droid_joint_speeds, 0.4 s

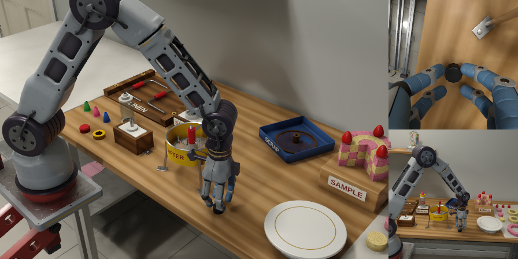R joints 58 29 113 1 38 -78, 562 -425 40, 0 1 -100, 94 33 1, 21, tips 18 -19 147, 18 19 147, -18 18 147, -18 -18 147. Torso joints 373. Camera -123 -1047 853, 59 61 -54, 71 -71 -2

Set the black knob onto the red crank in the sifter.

[0.00, 0.09, 0.02, 0.00, -0.11, 0.00, 0.96, 0.000, 0.019, -0.006, 0.000, -0.022, -0.007, 0.000, -0.024, -0.007, 0.000, 0.022, -0.007, 0.000]
